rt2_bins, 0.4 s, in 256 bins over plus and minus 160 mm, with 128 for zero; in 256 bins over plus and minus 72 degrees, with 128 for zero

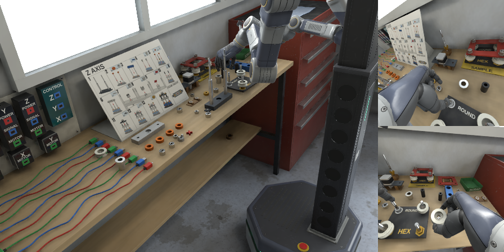R 376 -235 99, 20 49 -85, 93 -36 1, 22, tips 15 20 124, 15 70 125, 7 44 65, -10 42 58, -21 41 53. L 458 -56 104, 19 -18 -97, -68 -73 0, 29, tips 15 -16 124, 15 -76 126, 7 -44 66, -10 -41 60, -22 -41 54. Base. Camera -366 1196 698, 56 -65 -51, -79 -61 -8

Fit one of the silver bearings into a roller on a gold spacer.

0 120 171 136 127 128 126 237 128 130 127 128 127 128 128 129 127 127 128 127 128 128 127 151 177 165 132 132 122 169 128 128 128 128 128 128 128 128 132 128 128 131 128 128 130 128 128 128
